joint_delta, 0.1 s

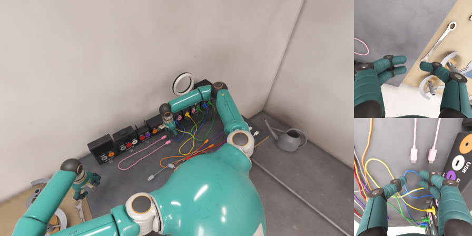R joints 110 55 -88 107 90 -83 69, 483 -132 82, 7 -12 -99, 99 12 5, 26, tips 0 -22 145, 12 21 146, -12 21 146. L joints 104 112 -83 129 97 -77 -25, 378 396 146, 11 6 -99, -42 91 1, 24, tips 0 21 130, 12 -20 131, -12 -20 131. Torso joints 426. Base. Camera -185 217 994, 60 -35 -72, -56 -83 -6

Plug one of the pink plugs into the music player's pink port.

R499469500479501502541501t500500500i500500500m500500500 L500500500500500500500501t500500500i500500500m500500500 B500500500
